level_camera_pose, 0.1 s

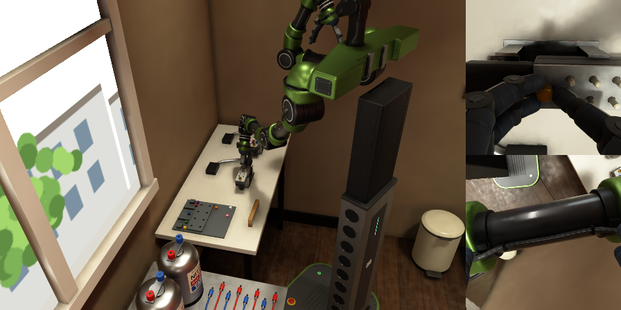R 373 635 1704, 0 100 0, -71 0 71, 126, tips 0 -75 146, 12 74 147, -12 74 147. L 1 1306 1763, 1 100 2, -34 2 -94, 7, tips 0 16 146, 12 -8 147, -12 -9 147. Base. Camera 2261, -3 58 82, 100 5 0
R593659676500600500429500571126t500500500i500500500m500500500 L500826691501600502466502406007t500500500i500500500m500500500 B500500500

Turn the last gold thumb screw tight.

L500827691502600501422502437000t500496499i500501499m500501500
